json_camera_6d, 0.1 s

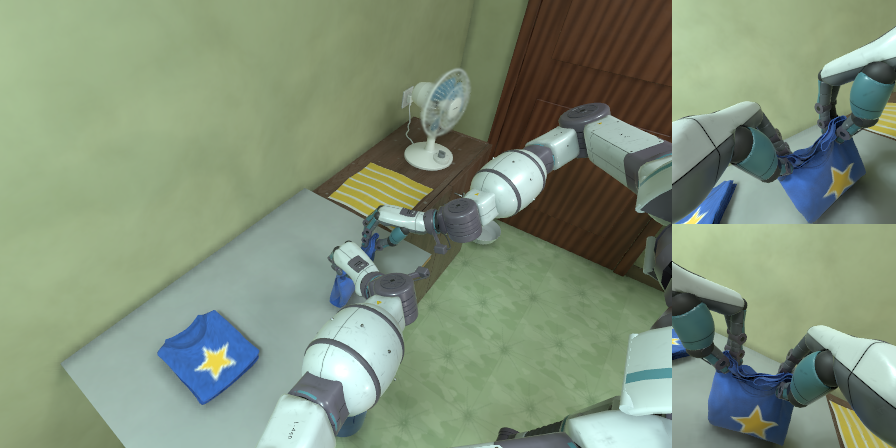R 94 51 1083, -51 58 64, -73 -68 3, 1, tips 20 45 154, 31 66 155, 5 67 155. L 26 113 1023, -16 29 94, 63 77 -13, 0, tips 21 -45 154, 30 -63 155, 6 -62 155. Camera 970, 0 -73 -69
{"right": {"position": [0.094, 0.051, 1.083], "rotation": [-0.452, 0.455, -0.767, -0.735, -0.678, 0.031], "gripper": 0.001, "thumb": [0.020, 0.045, 0.154], "index": [0.031, 0.066, 0.155], "middle": [0.005, 0.067, 0.155]}, "left": {"position": [0.026, 0.113, 1.023], "rotation": [0.761, -0.570, 0.309, 0.628, 0.768, -0.129], "gripper": 0.000, "thumb": [0.021, -0.045, 0.154], "index": [0.030, -0.063, 0.155], "middle": [0.006, -0.062, 0.155]}}

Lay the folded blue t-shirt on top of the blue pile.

{"right": {"position": [0.082, 0.036, 1.075], "rotation": [-0.463, 0.439, -0.770, -0.758, -0.647, 0.087], "gripper": 0.000, "thumb": [0.025, 0.080, 0.139], "index": [0.029, 0.047, 0.146], "middle": [0.006, 0.055, 0.149]}, "left": {"position": [0.012, 0.100, 1.015], "rotation": [0.756, -0.579, 0.307, 0.645, 0.739, -0.195], "gripper": 0.000, "thumb": [0.026, -0.082, 0.139], "index": [0.028, -0.039, 0.145], "middle": [0.006, -0.050, 0.149]}}
